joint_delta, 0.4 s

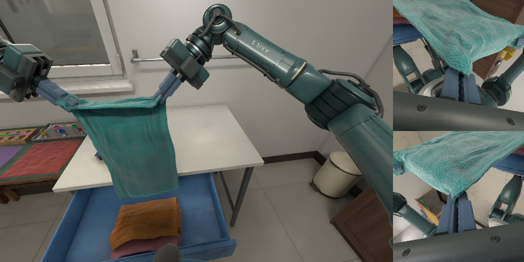R joints 93 22 -66 75 -56 85 50, 477 20 1176, -24 70 -67, 6 -68 -73, 3. L joints 105 51 -86 73 142 -99 25, 477 224 1171, -23 -69 -68, -4 -69 72, 3. Torso joints 395. Base. Camera 115 -13 1337, 79 -12 -60, -15 -99 0

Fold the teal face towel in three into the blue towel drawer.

R472492492484493487478499 L478498477477507508465499 B500500500
